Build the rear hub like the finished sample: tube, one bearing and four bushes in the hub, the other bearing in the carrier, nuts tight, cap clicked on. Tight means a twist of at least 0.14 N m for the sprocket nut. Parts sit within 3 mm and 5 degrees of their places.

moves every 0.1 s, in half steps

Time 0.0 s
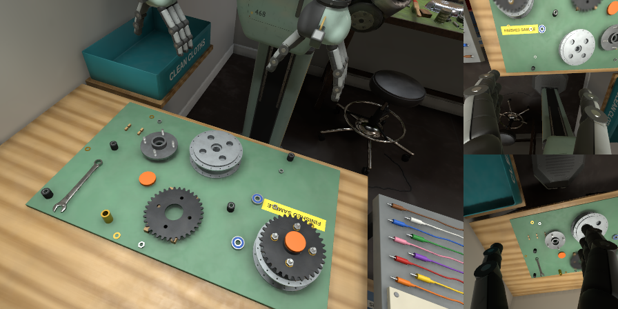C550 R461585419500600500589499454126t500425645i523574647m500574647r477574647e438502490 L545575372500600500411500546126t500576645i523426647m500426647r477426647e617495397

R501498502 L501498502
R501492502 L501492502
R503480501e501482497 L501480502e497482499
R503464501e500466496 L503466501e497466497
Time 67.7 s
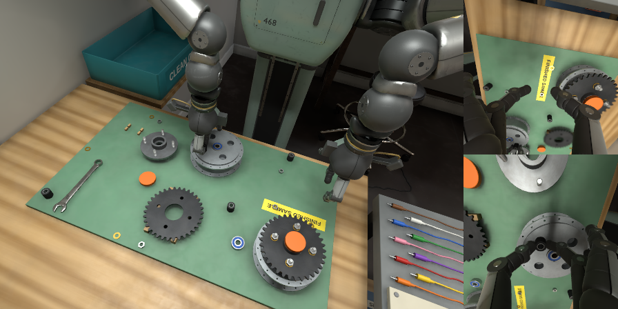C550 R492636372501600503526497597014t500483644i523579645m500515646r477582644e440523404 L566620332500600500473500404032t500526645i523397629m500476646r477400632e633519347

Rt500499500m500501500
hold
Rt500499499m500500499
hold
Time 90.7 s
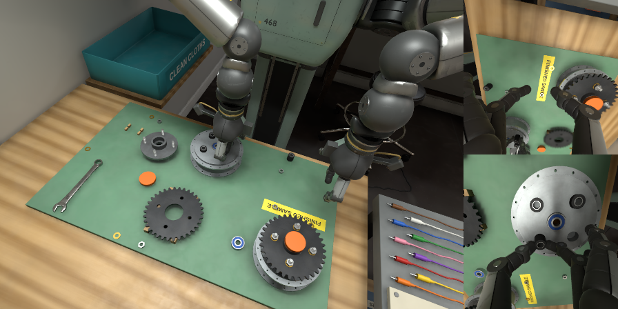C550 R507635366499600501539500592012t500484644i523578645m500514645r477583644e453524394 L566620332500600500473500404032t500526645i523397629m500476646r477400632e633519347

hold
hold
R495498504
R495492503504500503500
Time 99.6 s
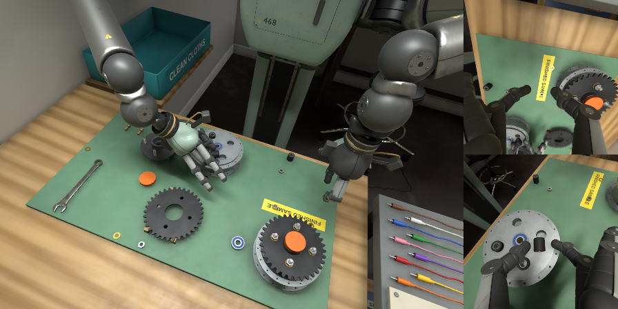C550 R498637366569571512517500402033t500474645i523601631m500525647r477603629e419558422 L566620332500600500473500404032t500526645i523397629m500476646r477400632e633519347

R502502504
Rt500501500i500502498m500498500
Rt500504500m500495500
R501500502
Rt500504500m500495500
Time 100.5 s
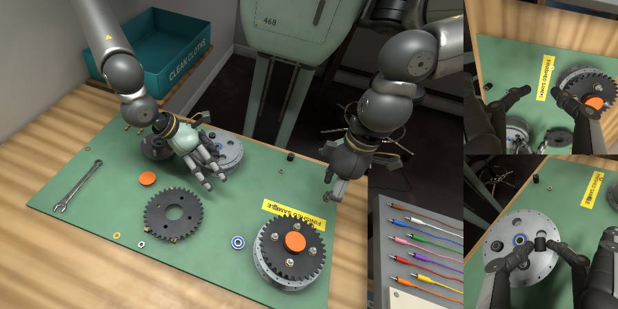C550 R498637366569571512517500402018t500480645i523600632m500516647r477603629e419558422 L566620332500600500473500404032t500526645i523397629m500476646r477400632e633519347

Rt500499500m500499499
Rt500505498i500501499m500490496r500498502
Rt500512495i500498501m500481491r500494505
Rt500517493i500495504m500476488
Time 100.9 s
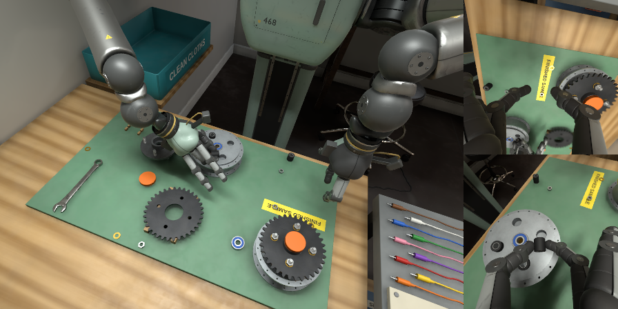C550 R498637366569571512517500402015t500481644i523598633m500514646r477601631e419558422 L566620332500600500473500404032t500526645i523397629m500476646r477400632e633519347

Ri500494504m500477489r500494505
Ri500496503r500494505
Ri500498502r500493505
Rr500493505
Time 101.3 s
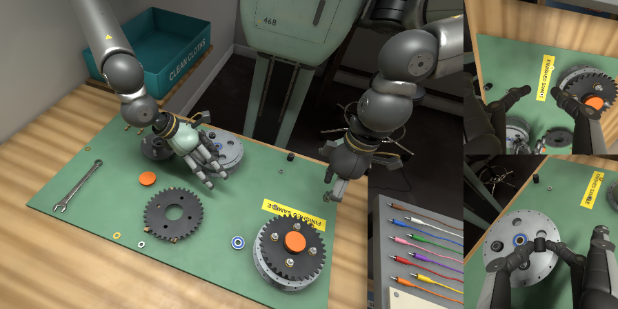C550 R498637366569571512517500402014t500482644i523589640m500513646r477593637e419558422 L566620332500600500473500404032t500526645i523397629m500476646r477400632e633519347

Ri500499500r500493504
Rr500493504
Ri500497502r500493504
Ri500495503r500493504
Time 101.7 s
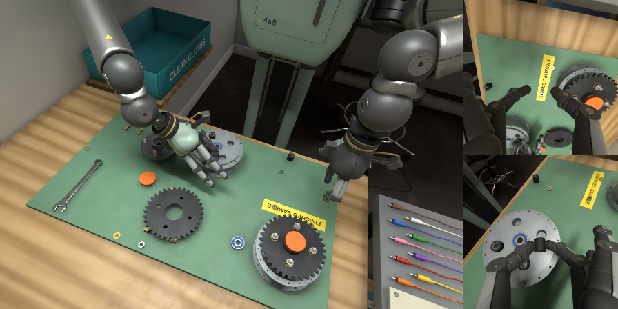C550 R498637366569571512517500402014t500482644i523588640m500513646r477585642e419558422 L566620332500600500473500404032t500526645i523397629m500476646r477400632e633519347

hold
hold
hold
hold
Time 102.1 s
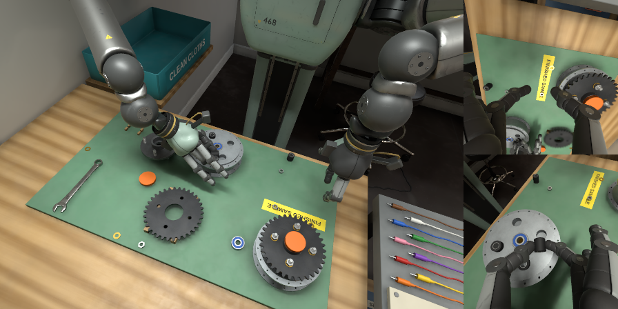C550 R498637366569571512517500402014t500482644i523584643m500513646r477580645e419558422 L566620332500600500473500404032t500526645i523397629m500476646r477400632e633519347

R501486502
R501472502i500498501
R502464504493494499500
R502464508486488498500e493478508
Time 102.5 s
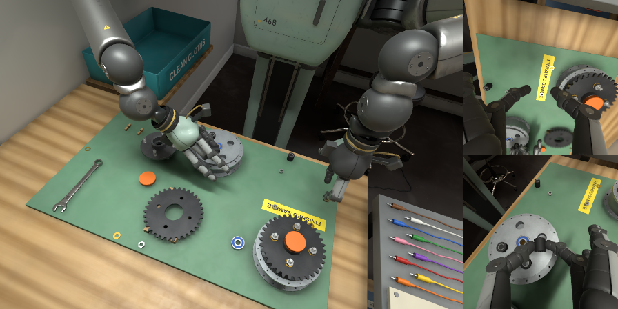C550 R499631366569571512520497402014t500482644i523582644m500513646r477580645e419556423 L566620332500600500473500404032t500526645i523397629m500476646r477400632e633519347

R503472510478480495500e495478509
R504482513471472494500
R505492515462466494500
R505494515454460493500
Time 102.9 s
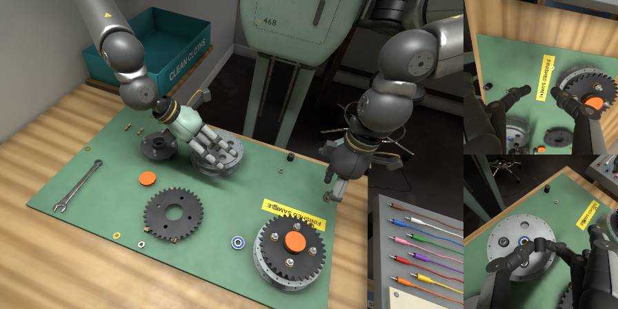C550 R499628369570571510540472413014t500482644i523582644m500513646r477580645e417553427 L566620332500600500473500404032t500526645i523397629m500476646r477400632e633519347

R504496518452458492500
R505498520453458494500
R505498520453458494500
R506496517453456494500
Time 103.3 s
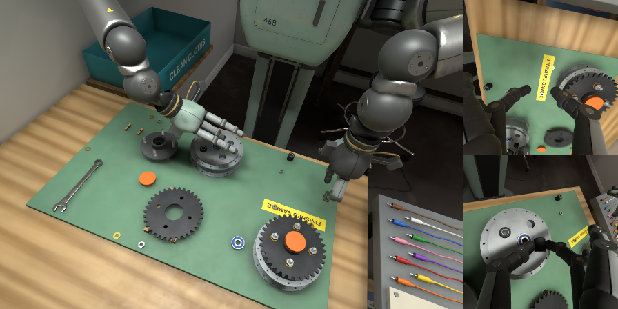C550 R500628372570571507562444445014t500482644i523582644m500513646r477580645e415552431 L566620332500600500473500404032t500526645i523397629m500476646r477400632e633519347

R506498517452456497500
R507498519452456497500e495488512
R507498519452458497500
R504498518452458497500
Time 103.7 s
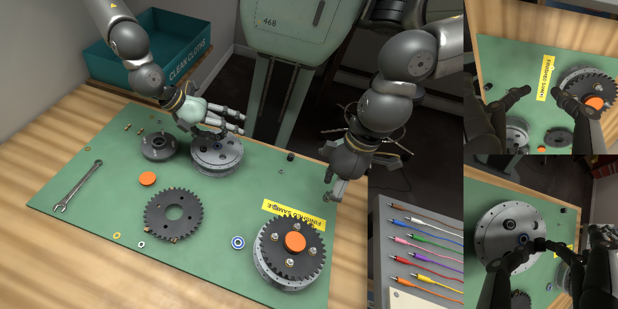C550 R502628376570571503571431490014t500482644i523582644m500513646r477580645e414550434 L566620332500600500473500404032t500526645i523397629m500476646r477400632e633519347

R504498518452458497500
R506498517452458497500
R507498519453456499500
R507498519453456499500
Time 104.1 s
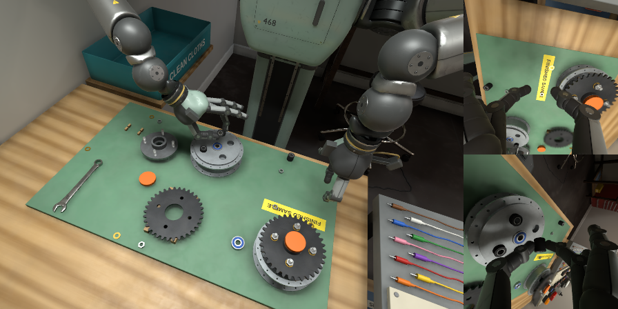C550 R503628379570571501566435537014t500482644i523582644m500513646r477580645e413550438 L566620332500600500473500404032t500526645i523397629m500476646r477400632e633519347

R506498517451458499500e498494514
R504498518451458499500e496490515
R504498518452456501500e497498512
R507498519452456501500e497500512
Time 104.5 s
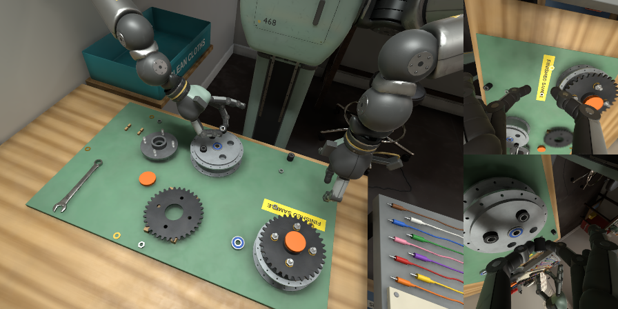C550 R504628383570571498547456576014t500482644i523582644m500513646r477580645e412549442 L566620332500600500473500404032t500526645i523397629m500476646r477400632e633519347

R506498517453458500500i500499500m500478490
R506498517453458500500
R506502517456460501500
R506506517459464502500i500497501
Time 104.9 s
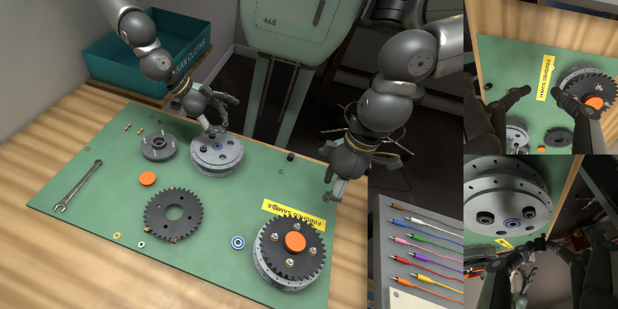C550 R505628386570571495520487597014t500482644i523581644m500514646r477580645e411549446 L566620332500600500473500404032t500526645i523397629m500476646r477400632e633519347

R503514512468474502500
R503520510479482502500
R503524505
R501524502
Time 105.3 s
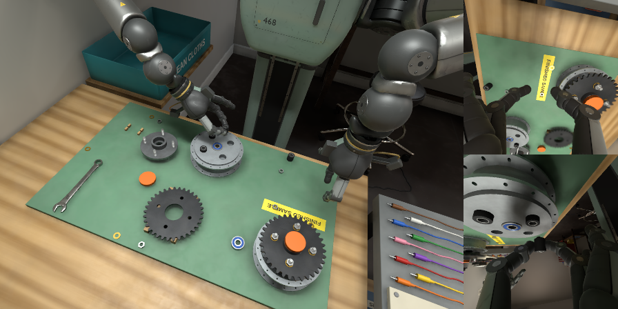C550 R505633387570571494509500600014t500482644i523578645m500514646r477580645e411551447 L566620332500600500473500404032t500526645i523397629m500476646r477400632e633519347

R501516502500500500500
hold
hold
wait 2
R503502501
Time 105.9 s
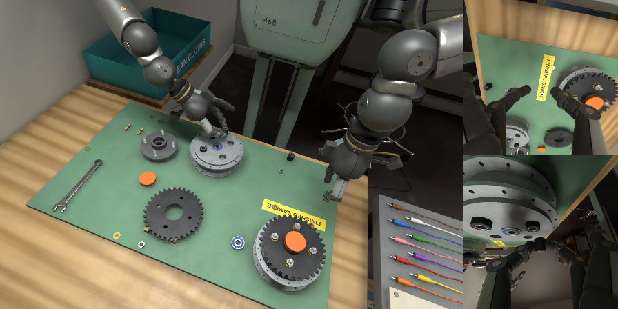C550 R505634387570571494509500600014t500482644i523578645m500514646r477580645e411552446 L566620332500600500473500404032t500526645i523397629m500476646r477400632e633519347

R503506501
R501508502
R500506500
R501506502
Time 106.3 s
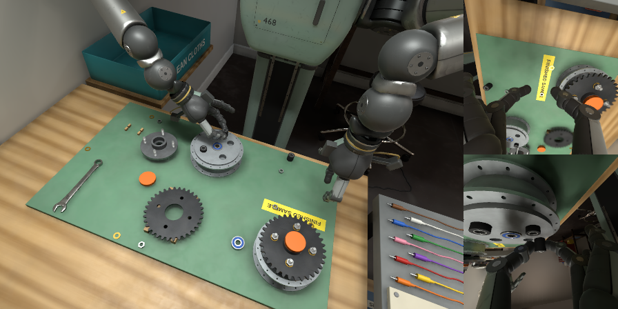C550 R505636387570571494509499600014t500482644i523578645m500514646r477580645e411553445 L566620332500600500473500404032t500526645i523397629m500476646r477400632e633519347

R501504502
R501502502
Rt500512495m500483493
Rt500504499m500494498
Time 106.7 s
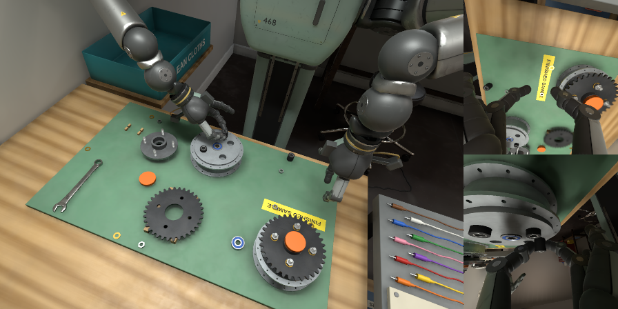C550 R505637387570571494509500600014t500482644i523578645m500514646r477580645e411553445 L566620332500600500473500404032t500526645i523397629m500476646r477400632e633519347

Rt500499500m500501500
hold
Rt500499500
Rt500499500m500500499
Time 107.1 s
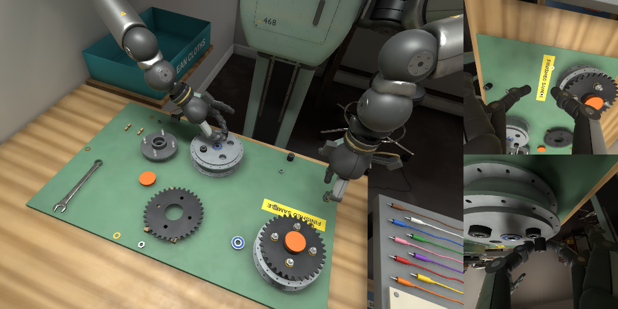C550 R505637387570571494509500600018t500480644i523578645m500516646r477580645e411553445 L566620332500600500473500404032t500526645i523397629m500476646r477400632e633519347

Rt500497500m500502500
Rt500492500i500508496m500509500r500507496
Rt500492500i500516491r500513492
Rt500495500i500516490r500514492
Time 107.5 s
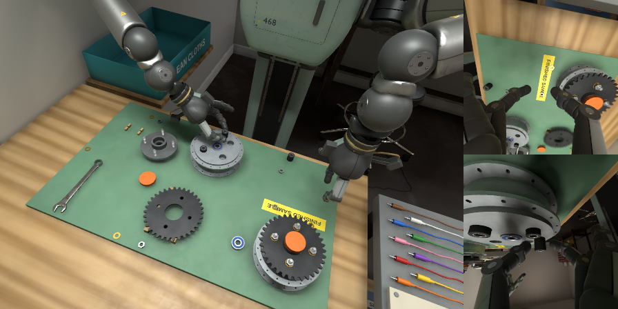C550 R505637387570571494509500600032t500474645i523589639m500523646r477588640e411553445 L566620332500600500473500404032t500526645i523397629m500476646r477400632e633519347

Rt500499500i500515490r500513491
Ri500510493r500511492
Ri500507495
Rr500505496
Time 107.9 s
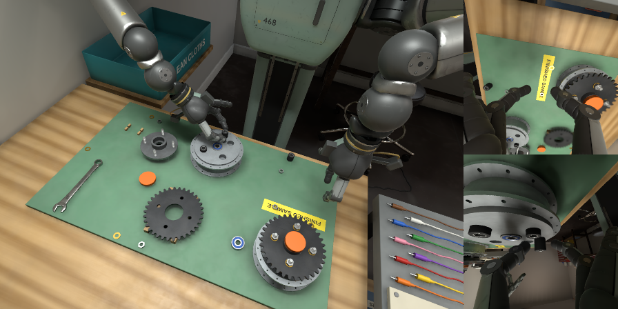C550 R505637387570571494509500600034t500473645i523601631m500525646r477601630e411553445 L566620332500600500473500404032t500526645i523397629m500476646r477400632e633519347

hold
Ri500502498
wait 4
R501490502499500503500
R503484501500500509500i500502498m500499500e503478488
R505484502501500520500t500503499i500501499m500495499
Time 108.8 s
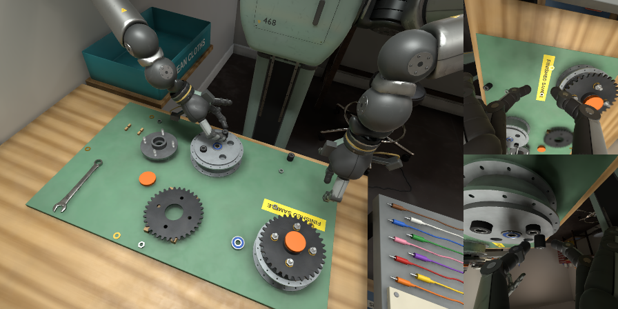C550 R505635387569573494509500600034t500473645i523601631m500525646r477603629e411552445 L566620332500600500473500404032t500526645i523397629m500476646r477400632e633519347

R507486501504500531500t500501500i500502498m500500501
R507490501506502535500t500504500i500502498m500494499
R507490501504502536500t500500501i500504497m500501501
R505492502504500536500
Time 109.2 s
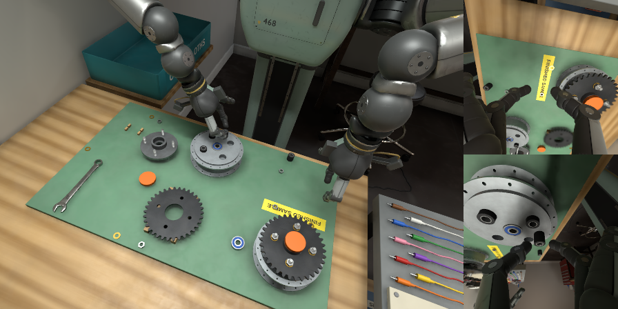C550 R506633387549587496511499599027t500476644i523600631m500521646r477603629e415543432 L566620332500600500473500404032t500526645i523397629m500476646r477400632e633519347

R505492502504500536500i500502498
R506492504504502536500t500499500
R508492503502502537500m500501500
R507492501502502537500
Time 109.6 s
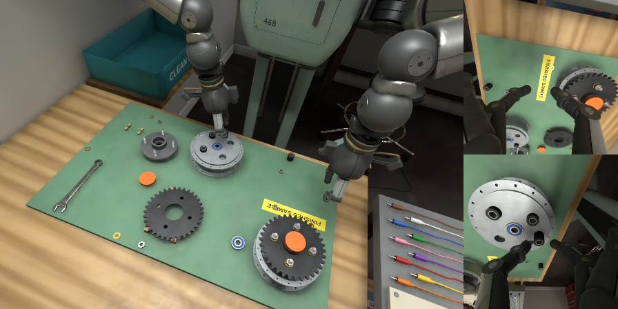C550 R506632387524597498512499599031t500475645i523602629m500523647r477603629e427533415 L566620332500600500473500404032t500526645i523397629m500476646r477400632e633519347

R507492501502500537500e585448419
R505494502503500530500e582458436
R504496503502502523500
hold
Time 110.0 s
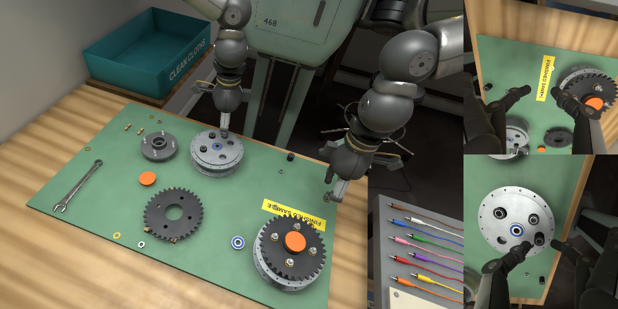C550 R507631387502600500513500599032t500474645i523602629m500524647r477603629e443524401 L566620332500600500473500404032t500526645i523397629m500476646r477400632e633519347

R501498502500500504500
hold
R499498503
hold
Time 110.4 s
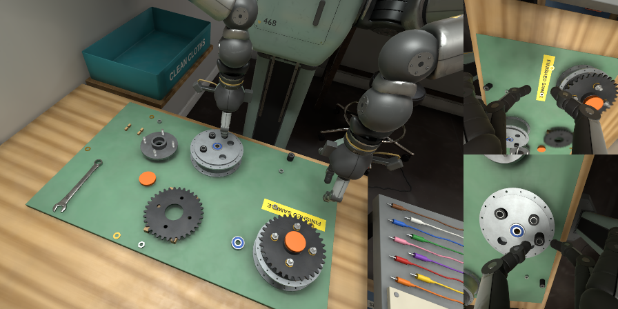C550 R507630387500600500513500599032t500474645i523602629m500524647r477603629e445523400 L566620332500600500473500404032t500526645i523397629m500476646r477400632e633519347

hold
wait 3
R497500504
hold
hold
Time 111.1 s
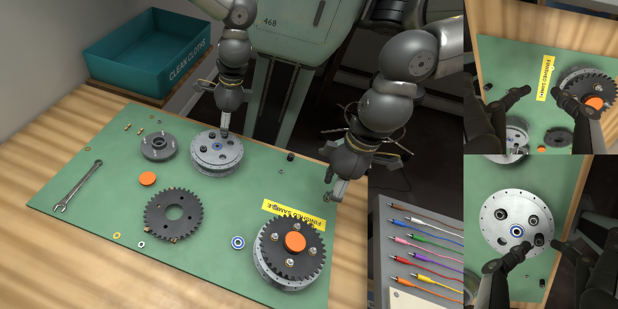C550 R507631387500600500513500599032t500474645i523602629m500524647r477603629e445523400 L566620332500600500473500404032t500526645i523397629m500476646r477400632e633519347

hold
R500508500
R502514499t500502500m500498500
R500518500t500505500m500494500
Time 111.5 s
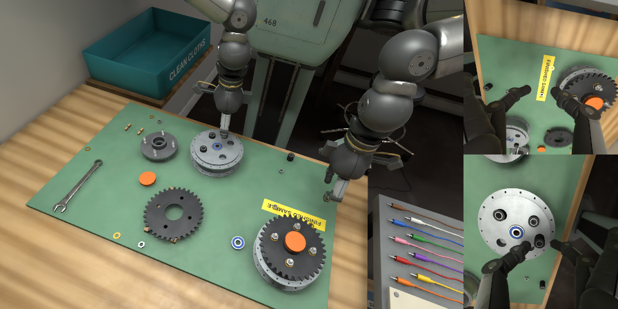C550 R507632387500600500513500599031t500475645i523602629m500524647r477603629e445524399 L566620332500600500473500404032t500526645i523397629m500476646r477400632e633519347

R500516500
Rt500505500m500494500
R499502503t500505500m500494500
Rt500505500m500494500
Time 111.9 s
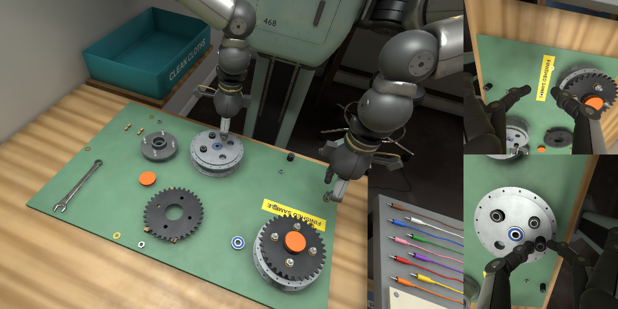C550 R507635387500600500513500599019t500480645i523602629m500517647r477603629e445526398 L566620332500600500473500404032t500526645i523397629m500476646r477400632e633519347

Rt500505500m500494500
Rt500506498i500498501m500489496r500499501
Rt500513495i500494505m500479490r500496503
Rt500518491i500494505m500471484r500493506
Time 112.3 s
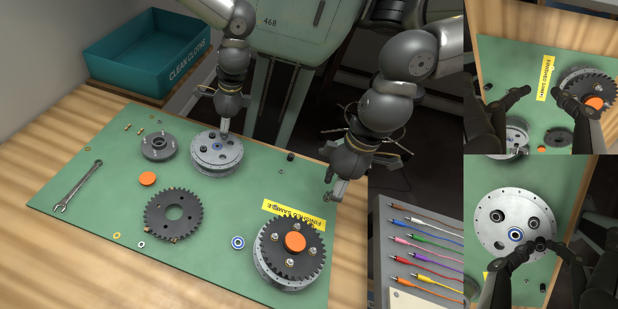C550 R507635387500600500513500599015t500482645i523600631m500514647r477601631e445526398 L566620332500600500473500404032t500526645i523397629m500476646r477400632e633519347

Ri500494505r500494505
Rt500519492i500494505m500471485r500494505
Ri500493505r500494505
Ri500493504r500494504
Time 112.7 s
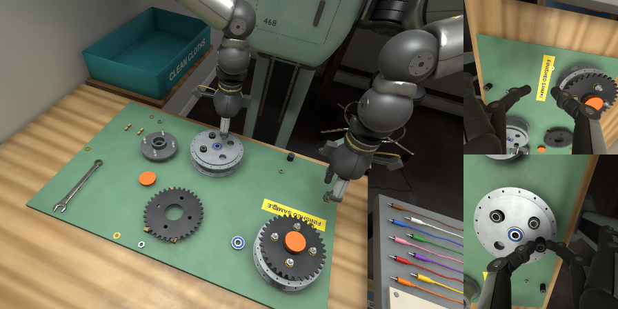C550 R507635387500600500513500599013t500483644i523593637m500514647r477594637e445526398 L566620332500600500473500404032t500526645i523397629m500476646r477400632e633519347

Ri500493504
Ri500493504r500496502
Ri500493504r500495503
R501496502i500493504r500494503
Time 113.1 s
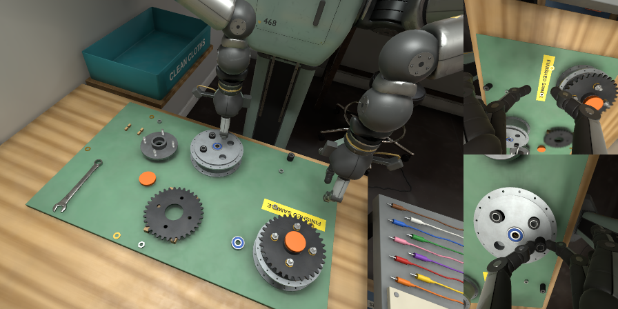C550 R507635387500600500513500599013t500483644i523584642m500514647r477587641e445526398 L566620332500600500473500404032t500526645i523397629m500476646r477400632e633519347

R501486502501500502500
R504478498503502505500i500496502r500496502
R514480484509508518500r500495502
R524488473518514532500e615478440
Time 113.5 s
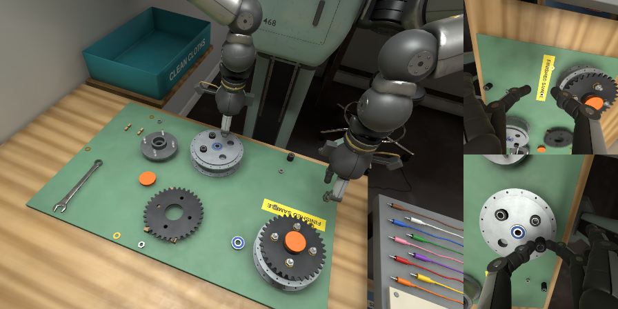C550 R508631385494600503515498599013t500483644i523579645m500514647r477581644e451523396 L566620333500600500473500404032t500526645i523397629m500476646r477400632e633519347

R530496470518516538500e646470440
R525502474515516535500e632480456
R515508486508510521500e583500473
R503512496502504508500
